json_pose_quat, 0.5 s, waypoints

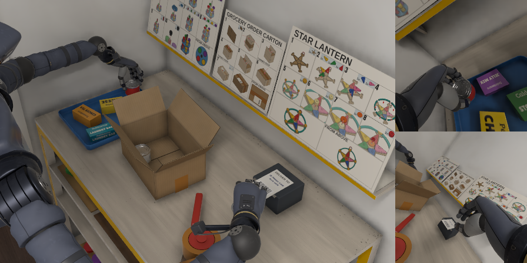R 564 -325 1061, 39 51 -77, 47 61 64, 11, tips 15 34 124, 21 60 126, 4 60 125, -13 60 122, -28 62 110. L 623 555 881, 3 -17 -98, -98 -18 0, 51, tips 15 -15 124, 21 -80 125, 4 -81 125, -13 -74 121, -27 -76 109. Base. Camera 29 -1054 1993, 38 68 -62, 88 -48 0
{"right": {"position": [0.564, -0.325, 1.061], "rotation": [0.110, 0.304, 0.889, 0.323], "gripper": 0.011, "thumb": [0.015, 0.034, 0.124], "index": [0.021, 0.060, 0.126], "middle": [0.004, 0.060, 0.125], "ring": [-0.013, 0.060, 0.122], "little": [-0.028, 0.062, 0.110]}, "left": {"position": [0.623, 0.555, 0.881], "rotation": [0.055, 0.766, -0.637, 0.068], "gripper": 0.051, "thumb": [0.015, -0.015, 0.124], "index": [0.021, -0.080, 0.125], "middle": [0.004, -0.081, 0.125], "ring": [-0.013, -0.074, 0.121], "little": [-0.027, -0.076, 0.109]}, "base": [0.000, 0.000, 0.000]}

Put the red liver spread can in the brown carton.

{"right": {"position": [0.563, -0.325, 1.062], "thumb": [0.016, 0.034, 0.124]}, "left": {"position": [0.615, 0.525, 1.063], "rotation": [0.068, 0.649, -0.756, 0.058], "gripper": 0.036, "thumb": [0.017, -0.043, 0.118], "index": [0.020, -0.063, 0.123], "middle": [0.005, -0.070, 0.123], "ring": [-0.013, -0.073, 0.121]}}
